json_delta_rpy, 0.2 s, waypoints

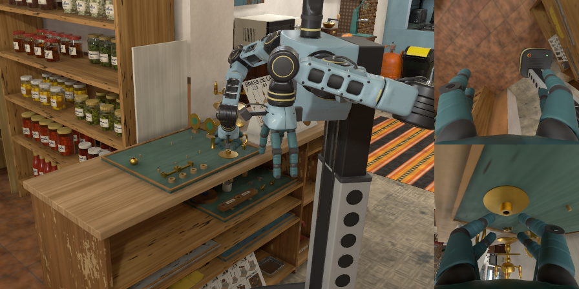R 225 -370 58, -13 -60 -79, 98 -20 0, 36, tips 19 -26 131, 19 26 131, -19 27 131, -19 -26 131. L 263 429 335, 0 0 -100, 0 -100 0, 112, tips 19 66 131, 19 -66 131, -19 -66 131, -19 66 131. Base. Camera 552 1350 751, -15 -92 -37, -99 16 1

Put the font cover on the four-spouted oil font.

{"right": {"position": {"x": -1.0, "y": -3.4, "z": -15.2}, "rotation": {"roll": 0.2, "pitch": -0.1, "yaw": 0.1}, "grip": 0.25, "thumb": {"thumb_x": 0.0, "thumb_y": 2.0, "thumb_z": 0.0}, "index": {"index_x": 0.0, "index_y": -2.0, "index_z": 0.0}, "middle": {"middle_x": 0.0, "middle_y": -3.0, "middle_z": 0.0}, "ring": {"ring_x": 0.0, "ring_y": 2.0, "ring_z": 0.0}}, "left": {"position": {"x": 0.0, "y": -0.1, "z": 0.0}}}
